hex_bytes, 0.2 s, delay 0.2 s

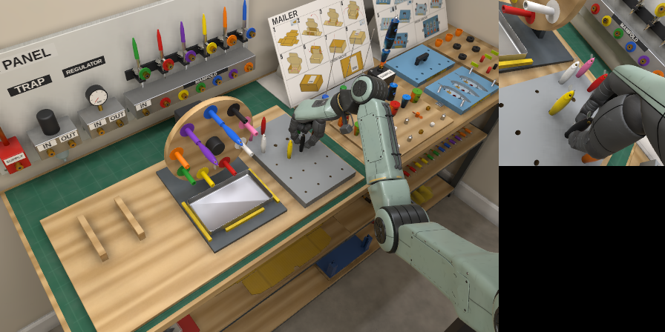R 179 858 873, -6 100 3, -89 -7 46, 3, tips 20 41 149, 21 74 150, 8 53 89, -13 49 79. Base. Camera 1732, 2 74 67, 100 -3 0

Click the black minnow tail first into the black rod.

80D8007C2800800800FFF7FF8077F68007F3801800800800800800800800800800
